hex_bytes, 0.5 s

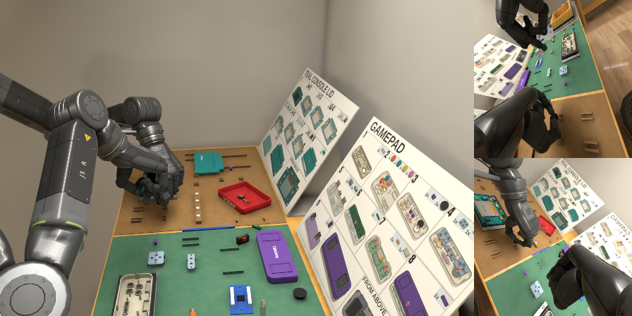R -179 408 724, 0 100 0, 83 0 56, 0, tips 21 44 80, 17 47 124, 6 43 74, -10 40 66, -22 38 60. L -182 498 868, 0 100 0, -55 0 84, 1, tips 18 -35 106, 18 -57 108, 6 -44 63, -10 -41 56, -22 -42 51. Base. Camera 538, 0 41 91, 100 1 0

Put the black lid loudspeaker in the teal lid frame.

80B8027FE800800800FFF800800800800800800800800800800800800800800800678C6D863812807902FFF8008008008008008008008008008067EA7F6800800800800800800
